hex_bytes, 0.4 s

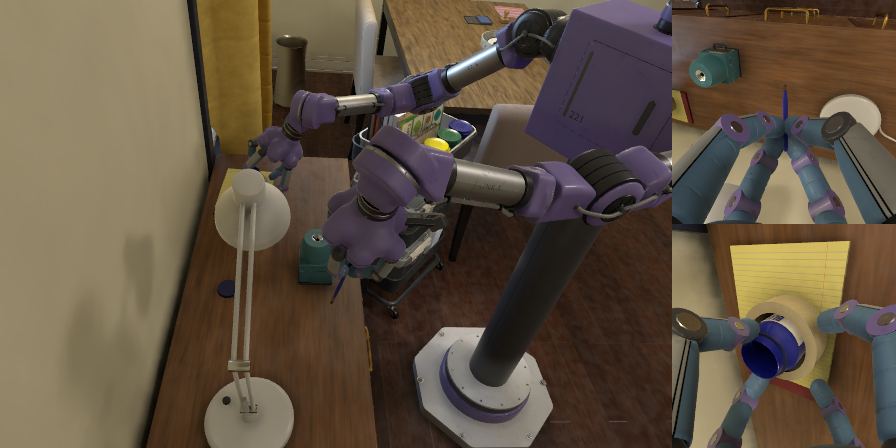R -156 859 1111, -50 87 2, 58 35 -73, 83, tips 0 -46 178, 57 0 178, 0 57 179, -34 -1 177. L 68 608 560, -12 96 25, 76 25 -60, 2, tips 0 13 179, 12 1 178, 0 -8 179, -10 0 179. Camera 926, 5 68 73, 100 -8 0

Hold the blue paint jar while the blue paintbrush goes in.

78F78F6E380080080097E800800800800800800800800800800800800800801800800800800FFF800800800800800800800800800800800800
